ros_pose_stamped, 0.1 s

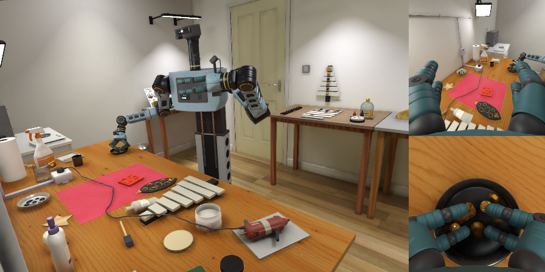R 188 -576 9, 50 17 -85, 32 -95 0, 20, tips 19 -18 109, 19 18 109, -19 18 108, -19 -18 108. L 529 228 481, 13 -99 -7, -99 -12 -3, 112, tips 19 66 131, 19 -66 131, -19 -66 131, -19 66 131. Base. Camera 1343 714 568, -84 -45 -29, -45 89 -7
right_pose: {position: {x: 0.1884, y: -0.5760, z: 0.0094}, orientation: {x: -0.949, y: -0.155, z: -0.270, w: 0.043}}
right_gripper: {position: 0.0199}
right_thumb: {thumb_x: 0.0185, thumb_y: -0.0181, thumb_z: 0.1090}
right_index: {index_x: 0.0186, index_y: 0.0180, index_z: 0.1090}
right_middle: {middle_x: -0.0186, middle_y: 0.0181, middle_z: 0.1085}
right_ring: {ring_x: -0.0186, ring_y: -0.0179, ring_z: 0.1084}
left_pose: {position: {x: 0.5286, y: 0.2279, z: 0.4811}, orientation: {x: 0.543, y: -0.490, z: 0.518, w: 0.445}}
left_gripper: {position: 0.1117}
left_thumb: {thumb_x: 0.0186, thumb_y: 0.0661, thumb_z: 0.1310}
left_index: {index_x: 0.0186, index_y: -0.0662, index_z: 0.1310}
left_middle: {middle_x: -0.0186, middle_y: -0.0662, middle_z: 0.1310}
left_ring: {ring_x: -0.0186, ring_y: 0.0662, ring_z: 0.1310}
base: {forward: 0.0000, left: 0.0000, turn_left: 0.000}

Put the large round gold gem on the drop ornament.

right_pose: {position: {x: 0.1878, y: -0.5759, z: 0.0067}, orientation: {x: -0.949, y: -0.154, z: -0.271, w: 0.044}}
right_gripper: {position: 0.0130}
right_thumb: {thumb_x: 0.0185, thumb_y: -0.0131, thumb_z: 0.1090}
right_index: {index_x: 0.0186, index_y: 0.0130, index_z: 0.1090}
right_middle: {middle_x: -0.0186, middle_y: 0.0141, middle_z: 0.1094}
right_ring: {ring_x: -0.0186, ring_y: -0.0139, ring_z: 0.1094}
left_pose: {position: {x: 0.5286, y: 0.2272, z: 0.4813}, orientation: {x: 0.543, y: -0.490, z: 0.517, w: 0.445}}
